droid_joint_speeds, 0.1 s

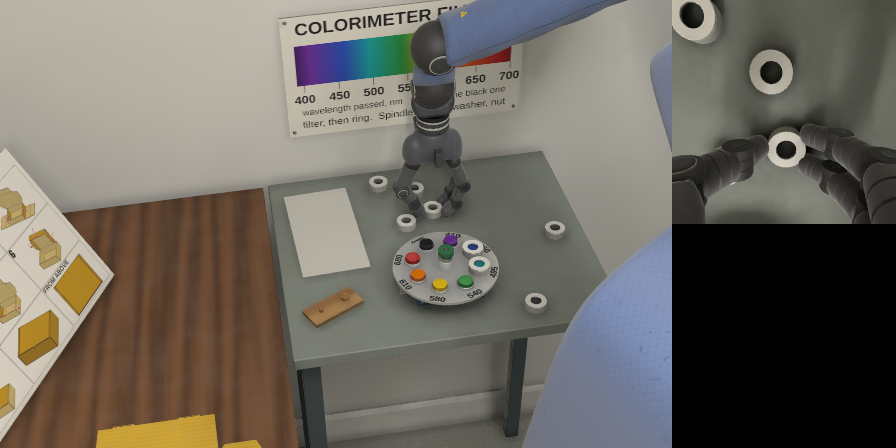R joints 110 24 -126 95 -61 16 -94, 818 -131 23, 0 0 -100, -28 -96 0, 27, tips 0 -25 176, 15 24 178, -15 24 178. Torso joints 652. Camera -438 681 1226, 69 -33 -64, -47 -88 -5

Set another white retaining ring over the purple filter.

[0.09, 0.01, 0.04, 0.06, -0.06, 0.07, -0.05, 0.92, 0.000, 0.000, 0.000, 0.000, 0.000, 0.000, 0.000, -0.015, -0.004, 0.000]
